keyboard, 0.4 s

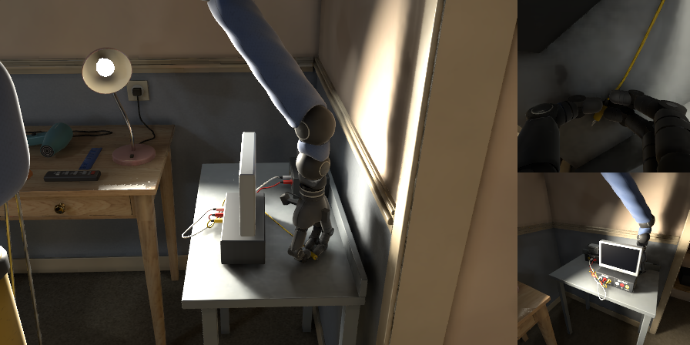R 129 780 1051, 2 100 3, 63 -3 78, 5, tips 0 -14 157, 15 17 158, -15 10 160. Base. Camera 787, 0 46 89, 100 0 0

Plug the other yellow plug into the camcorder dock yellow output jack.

> a1 r25 w1 x5 thumb 0 2 -1 index 0 -2 -1 middle 0 -3 -1
